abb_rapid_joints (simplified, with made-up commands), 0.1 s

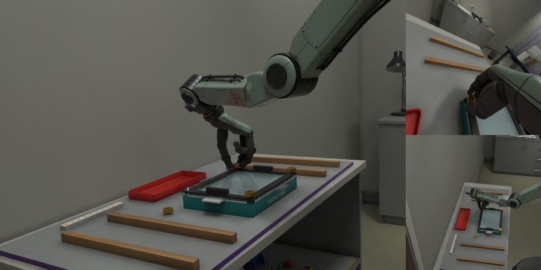R joints 36 40 52 -36 -103 106, 489 -465 78, 0 0 -100, -84 -54 0, 18, tips 20 37 149, 31 74 150, 8 75 150, -13 48 80. Torso joints 692. Base. Camera 275 878 370, 22 -96 -15, -97 -22 -6
MoveAbsJ [36.5,39.6,51.6,-35.6,-103.2,106.2], v10, fine, tool0;
g_MoveTo 18.5;
Set_thumb [19.6,36.9,148.7];
Set_index [30.7,74.1,150.0];
Set_middle [8.5,74.8,150.2];
Set_ring [-13.3,48.5,79.6];
Set_torso [691.8];
Set_base [0.0,0.0,0.0];

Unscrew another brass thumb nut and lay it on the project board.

MoveAbsJ [36.2,33.2,63.0,-37.4,-98.6,91.0], v500, fine, tool0;
g_MoveTo 1.4;
Set_thumb [20.6,50.9,144.7];
Set_index [29.8,69.1,148.0];
Set_middle [7.5,66.8,147.2];
Set_ring [-13.2,48.5,75.6];
